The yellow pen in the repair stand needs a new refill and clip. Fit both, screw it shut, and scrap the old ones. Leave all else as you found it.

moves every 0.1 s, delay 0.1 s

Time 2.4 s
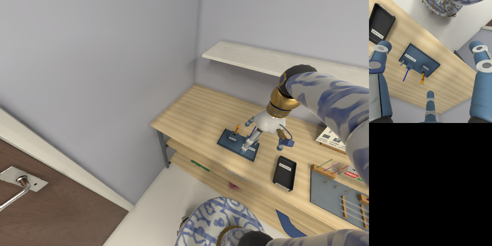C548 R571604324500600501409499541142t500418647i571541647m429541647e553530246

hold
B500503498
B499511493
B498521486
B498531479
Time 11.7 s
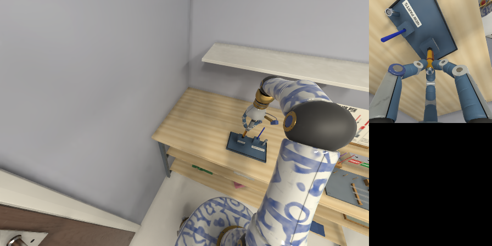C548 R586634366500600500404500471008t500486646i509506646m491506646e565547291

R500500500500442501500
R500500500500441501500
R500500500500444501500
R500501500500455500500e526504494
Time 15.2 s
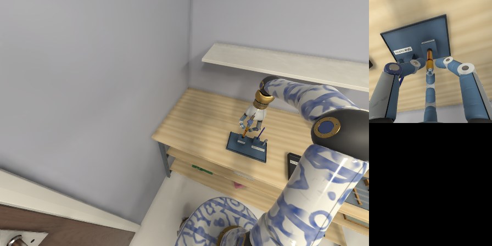C548 R586634366500600500484500599022t500481646i516509646m484509647e576549289

R501500499500561499500
R500500500500561499500
R500500500500560500500e492499502
R500499500500561500500
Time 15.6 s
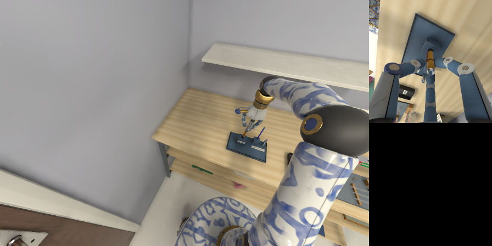C548 R586634366500600500566500575022t500481646i516509646m484509647e571548290

R500500499500562500500
R500500499500562499500
R500500500500561499500
R500499500500562499500
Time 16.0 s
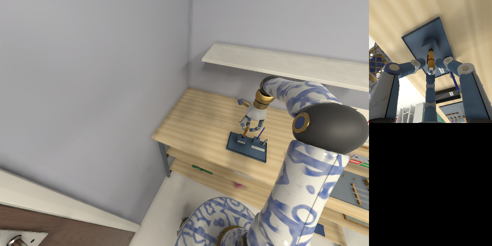C548 R586634366500600500600500496022t500481646i516509646m484509647e566547291

R500499500500561500500
R500500500500562500500
R500500500500561499500
R500500500500562499500e492500503
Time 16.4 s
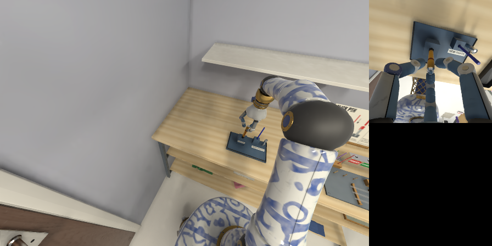C548 R586634366500600500560500420022t500481646i516509646m484509647e561547293

R500500499500560499500
R501500499500547500500
R500500500500534500500
R500500500499527500500e486503506
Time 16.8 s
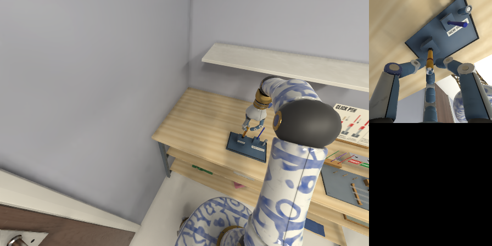C548 R586634366500600500489500401022t500481646i516509646m484509647e559548294

R500501499499526500500e467509514
R500500500500522499500e459512517
R500498501501512499500
hold
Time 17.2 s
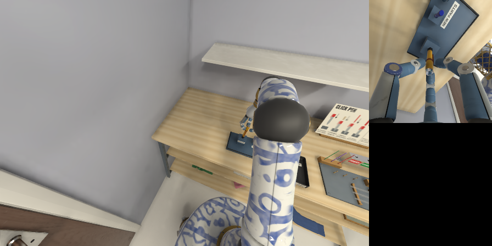C548 R586634366500600500457500410022t500481646i516509646m484509647e547551298

hold
hold
R500500500500498500500t500504500i497498500m504498500
R500499500500495500500t500505500
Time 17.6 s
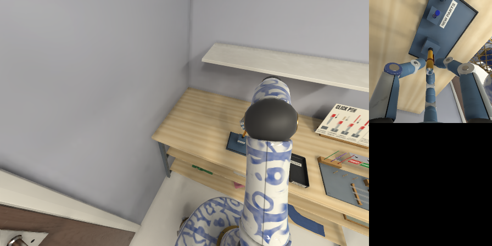C548 R586634366500600500456500410022t500481646i516509646m484509647e547551298

R500499500500489500500t500505500i497498501m505497500
R500500500500481500500t500505500i496498500m505497500
R501500499500465500500t500505500i496498500m505497500
R500500500500449500500t500500499i498499500m501500500
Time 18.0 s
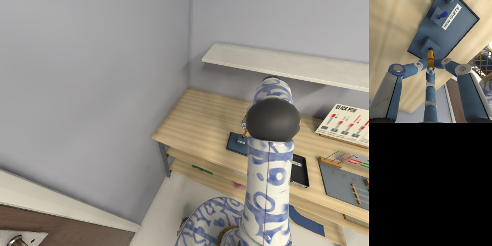C548 R586634366500600500476500403012t500487647i513508647m489507647e549550298

R500500500499440500500t500503498i495497497m505498497
R500500500499439501500t500506496i491494494m509495494
R501500499500438501500t500509496i489493493m512494493
R501500499500439501500
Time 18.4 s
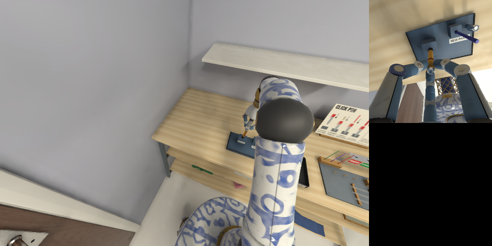C548 R586634366500600499557499418009t500488646i512507646m489505646e554549296

R500500500500439501500
R500500500500439501500m512496494
R500499500500438501500i490493494
R500500500500438501500
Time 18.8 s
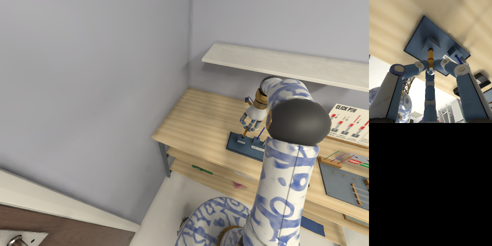C548 R586634366500600500600500493009t500488646i512507646m490505646e558548294

R500500500500439501500
R500500499500439501500
R501500500500439501500
R501500500500439501500
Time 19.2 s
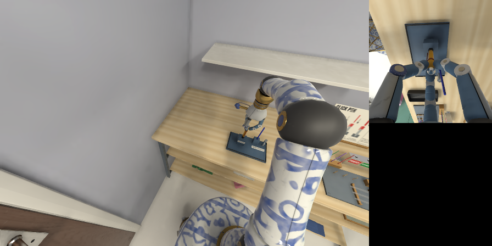C548 R587634366500600500569500573009t500488646i512507646m490505646e563547292

R500500500500439501500
R500500500500439500500e507500497
R500500500500439500500
R500500500500438501500
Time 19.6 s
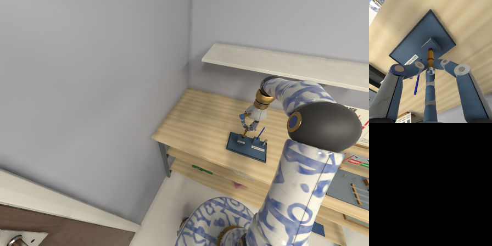C548 R587634366500600500487500599009t500488646i512507646m490505646e567547291

R500500499500439501500
R500500499500439501500
R500500500500438500500i490492494m512497494
R500500500500438500500
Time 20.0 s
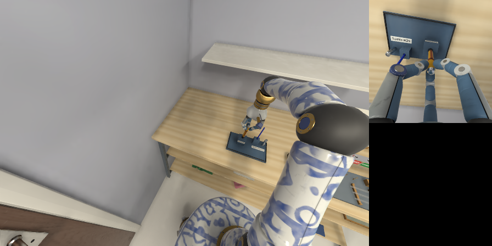C548 R587634366500600500415500553009t500488646i512507646m490505646e572548290

R500500500500438500500
R500500500500439501500
R500500500500438501500
R500500500500439501500
